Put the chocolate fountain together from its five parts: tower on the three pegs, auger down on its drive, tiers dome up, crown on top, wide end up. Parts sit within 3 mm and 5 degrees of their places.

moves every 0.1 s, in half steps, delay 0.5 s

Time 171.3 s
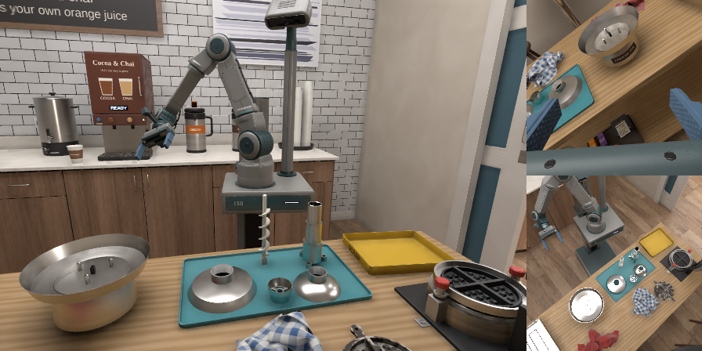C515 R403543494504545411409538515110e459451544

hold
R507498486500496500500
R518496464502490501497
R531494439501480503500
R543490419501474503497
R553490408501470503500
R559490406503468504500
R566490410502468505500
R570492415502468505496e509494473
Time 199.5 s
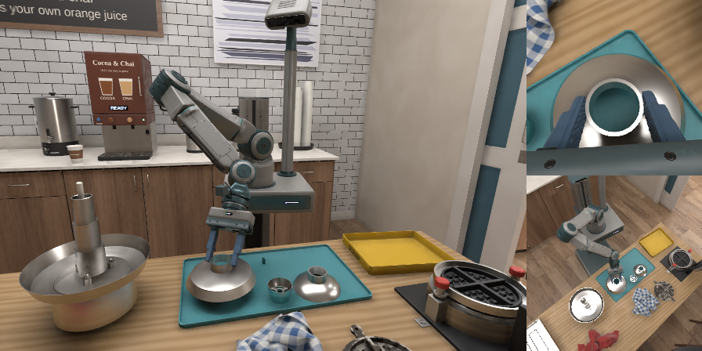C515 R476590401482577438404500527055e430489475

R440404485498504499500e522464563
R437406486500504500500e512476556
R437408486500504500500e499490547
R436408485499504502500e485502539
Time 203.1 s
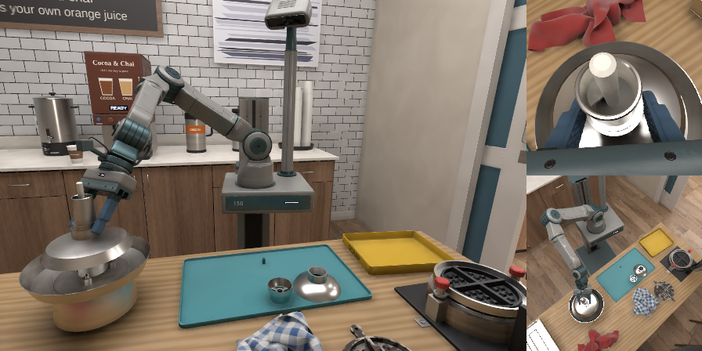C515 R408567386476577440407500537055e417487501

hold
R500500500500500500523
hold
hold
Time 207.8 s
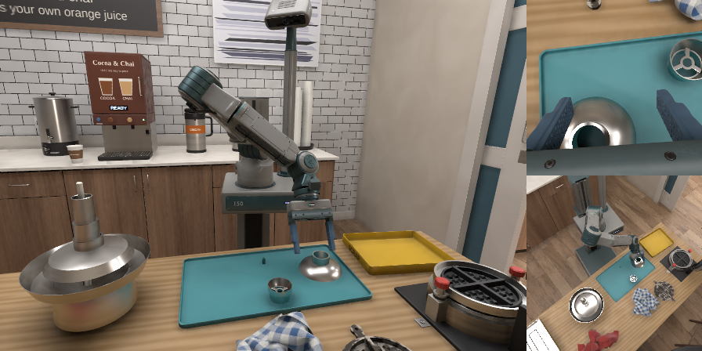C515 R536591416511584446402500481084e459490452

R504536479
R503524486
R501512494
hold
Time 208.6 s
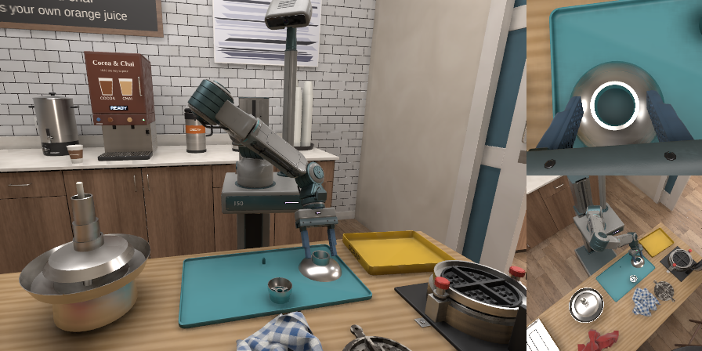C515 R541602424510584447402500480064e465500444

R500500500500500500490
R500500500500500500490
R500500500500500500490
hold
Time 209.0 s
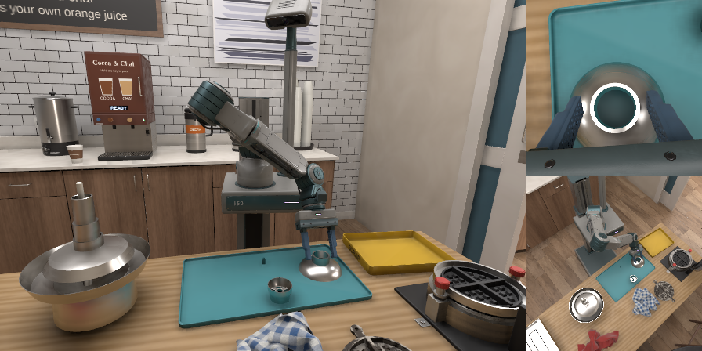C515 R542602424510584447402500480049e465501443

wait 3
R500474500
R496446498
R488420496e474432547
R476406494e462422566
R455404486498504499500e451416583
R438412482498508499500e447424592
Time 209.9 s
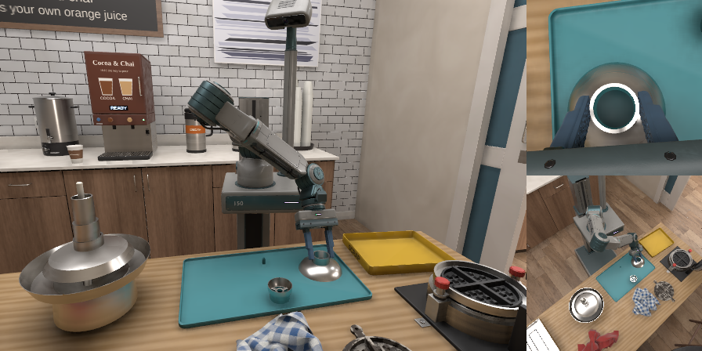C515 R542602424511584447402500480047e465501443

R420426477500512500500e441440594
R408438473500514500500e442454592
R402448472500512500500e446466589
R402452472500512500500e450474585
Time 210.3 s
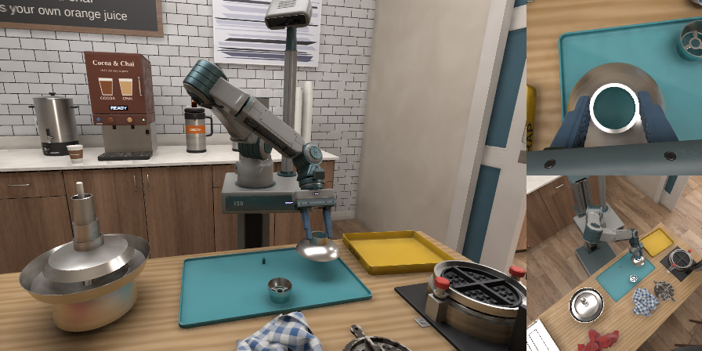C515 R538584423510584447402500481047e460487453

R401452470500514500500e455482580
R401452470500514500500e459490576
R400452472500512500500e462496570
R399452473499512502500e466500563
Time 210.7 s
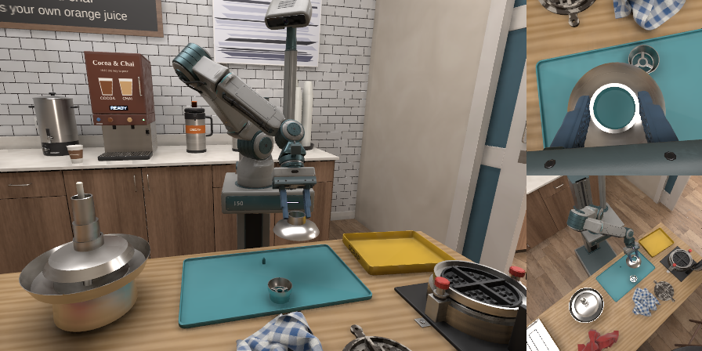C515 R517568417505584446400500490047e445472478

R400452472499514502500e467504555
R402452472500514500500e469508547
R402452472500514500500e472512542
R400454472500512500500
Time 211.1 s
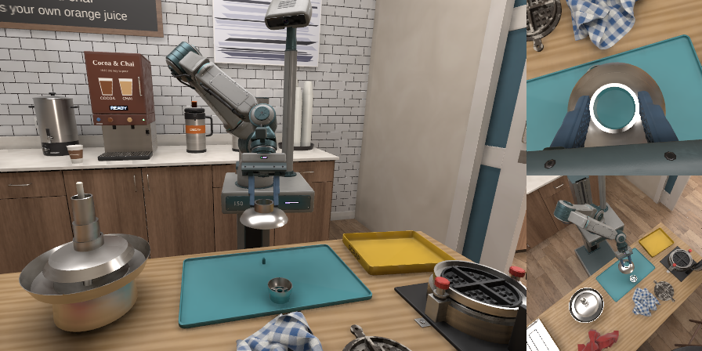C515 R499559411501584446400501499047e438470491

R402452472499512502500
R402452472499514502500
R402452472500514500500
R400454472500514500500e480518508
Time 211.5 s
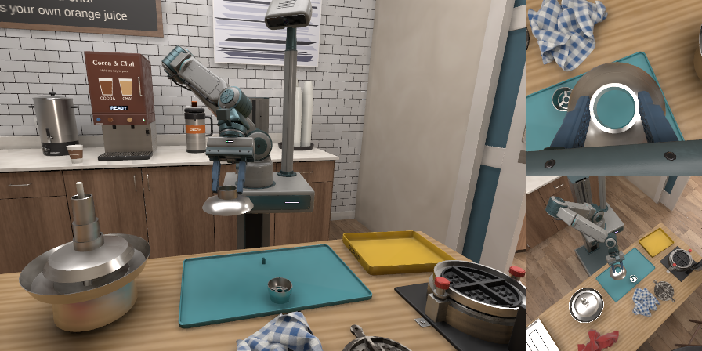C515 R475547405495584446400500510047e429471505

R400452472500512500500e481518502
R402454472499512502500e486516497
R402458472499514502500
R398466471499514502500
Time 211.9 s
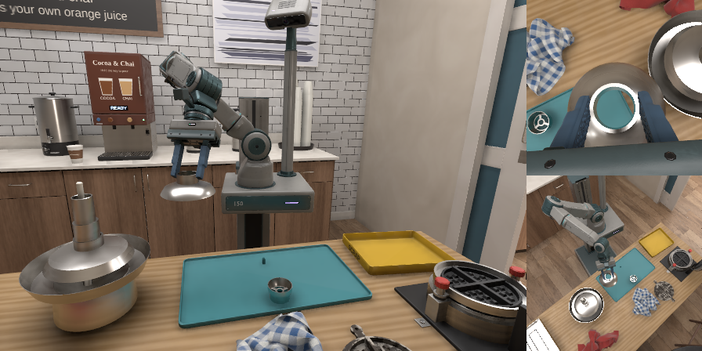C515 R454537399490584447402500519047e425474510

R394482471500512500500
R397502472498512499500
R417536478497510501500
R446562484499506502500
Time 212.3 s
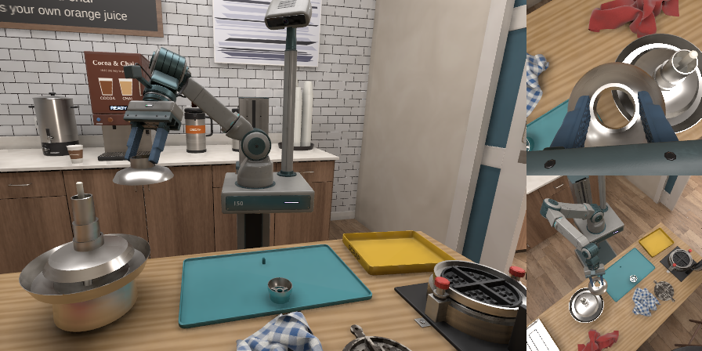C515 R432527392485584448404500528047e422478509

R475564492e479532492
R494548499
R501524503
R502506501
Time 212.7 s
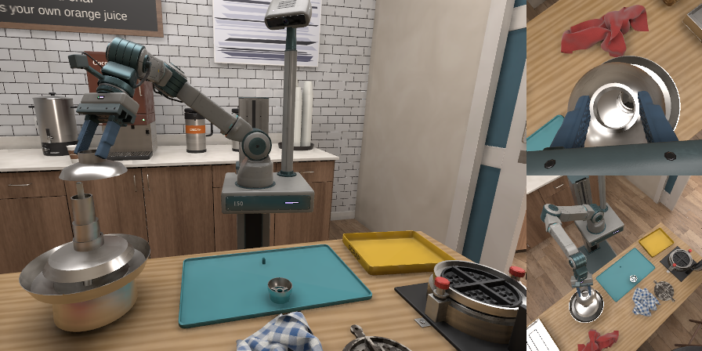C515 R413526387481584449407501535047e420482506

hold
hold
R502510501
R502520501
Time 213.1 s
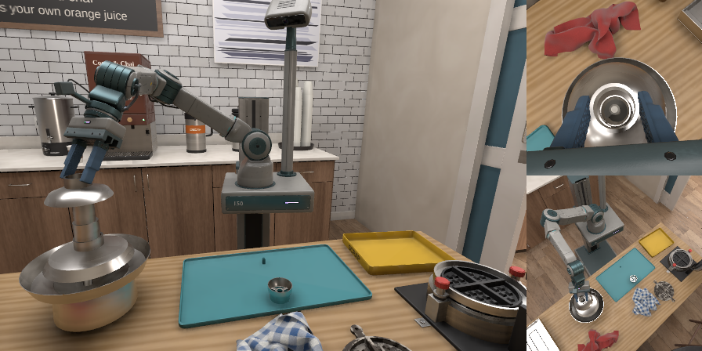C515 R408539386480584449407500537047e416488504

R502524501
R499522502
R500522500
R502526501
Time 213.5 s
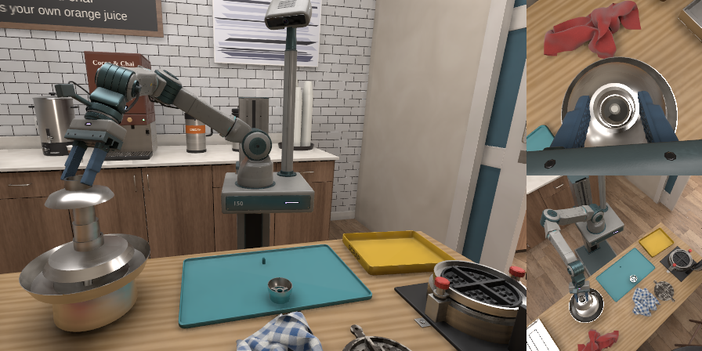C515 R408539385480584449407500537047e416488504

R502530501
R500534500
R500536500
R500534500
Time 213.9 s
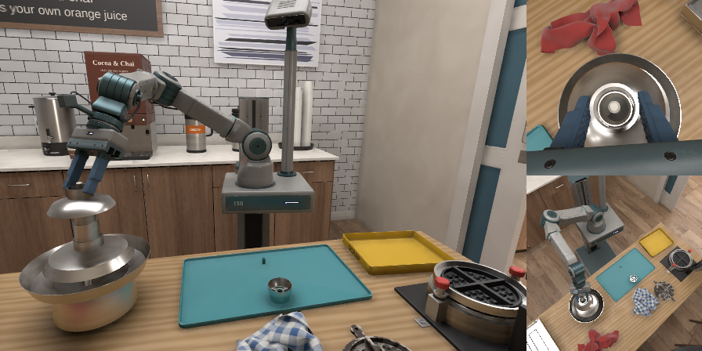C515 R408545386480584449407500537047e415490503

R500528500
R500522500
hold
hold
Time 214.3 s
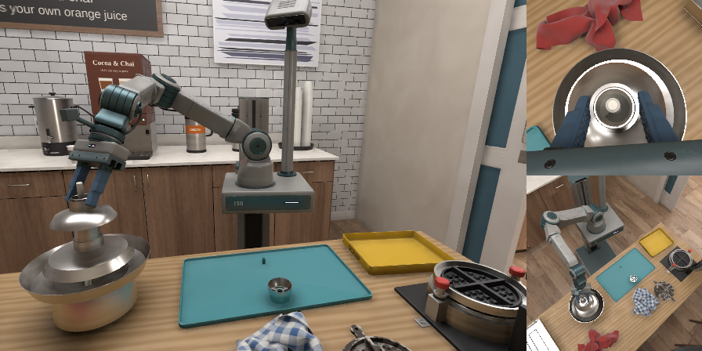C515 R408551386480584449407500537047e414491503

R502502501
hold
R500502500500500500523
R500502500
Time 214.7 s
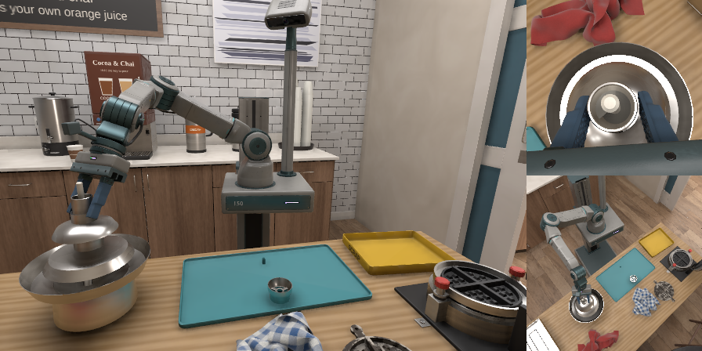C515 R408557385480584449407500537047e413493502

hold
hold
hold
hold
R505478512
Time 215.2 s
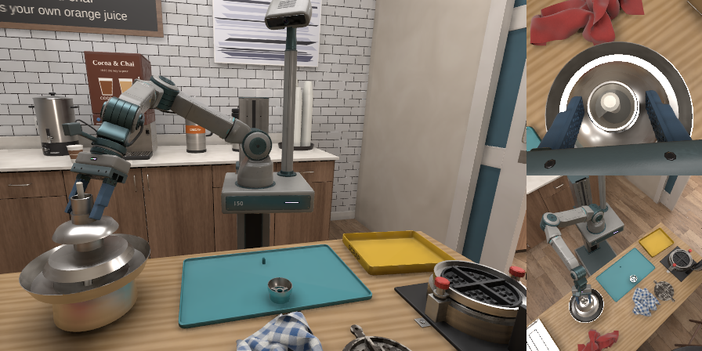C515 R408557386480584449407500537070e413493502

R511454526e505478530
R518430543e510464546
R531426549500500500503e517456551
R559458539500496500500
R586504526500492500500
R597538511501490498500
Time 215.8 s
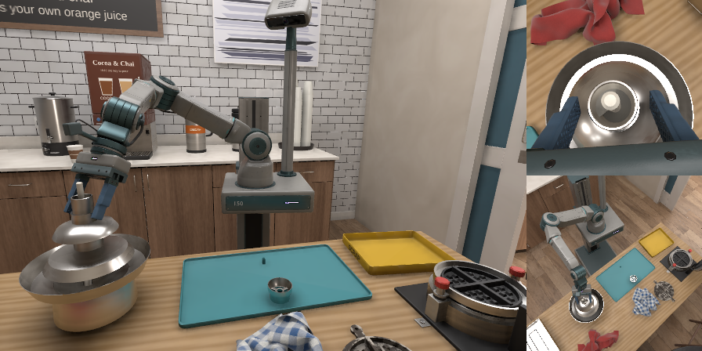C515 R408555386480584449407500537070e413492503

R601550504501490498504
R600556502500488500500e509496469
R600558502500488500503e507502463
R599558503501488498500e511502456
